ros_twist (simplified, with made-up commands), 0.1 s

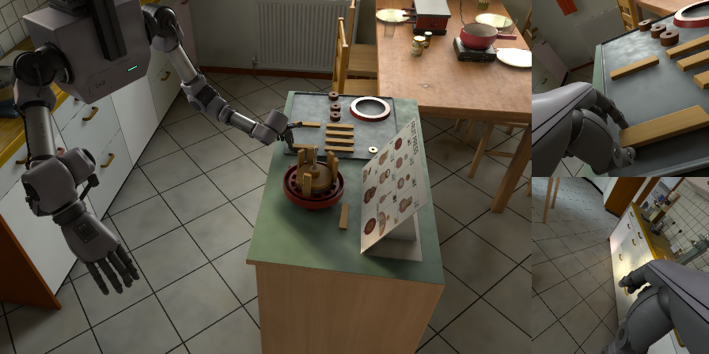R 592 -425 1182, 0 0 -100, 100 0 0, 96, tips 15 -12 123, 26 105 124, 5 106 125, -16 106 122, -40 102 103. L 385 510 820, 21 12 -97, 64 -77 4, 14, tips 15 -26 124, 22 -66 126, 5 -43 74, -11 -40 66, -27 -38 60. Base. Camera 1206 -638 1929, -47 57 -67, 78 62 -3

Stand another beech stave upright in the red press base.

right_twist: {linear: {x: 0.000, y: 0.000, z: 0.000}, angular: {x: 0.00, y: 0.00, z: 0.00}}
right_gripper: {position: 0.096}
right_thumb: {thumb_x: 0.000, thumb_y: 0.000, thumb_z: 0.000}
right_index: {index_x: 0.000, index_y: 0.000, index_z: 0.000}
right_middle: {middle_x: 0.000, middle_y: 0.000, middle_z: 0.000}
right_ring: {ring_x: 0.000, ring_y: 0.000, ring_z: 0.000}
right_little: {little_x: 0.000, little_y: 0.000, little_z: 0.000}
left_twist: {linear: {x: -0.001, y: 0.002, z: -0.012}, angular: {x: 0.09, y: 0.00, z: -0.03}}
left_gripper: {position: 0.007}
left_thumb: {thumb_x: 0.000, thumb_y: -0.010, thumb_z: 0.000}
left_index: {index_x: -0.002, index_y: 0.019, index_z: 0.000}
left_middle: {middle_x: 0.000, middle_y: 0.000, middle_z: 0.000}
left_ring: {ring_x: 0.000, ring_y: 0.000, ring_z: 0.000}
left_little: {little_x: 0.000, little_y: 0.000, little_z: 0.000}
cmd_vel: {linear: {x: 0.000, y: 0.000}, angular: {z: 0.00}}
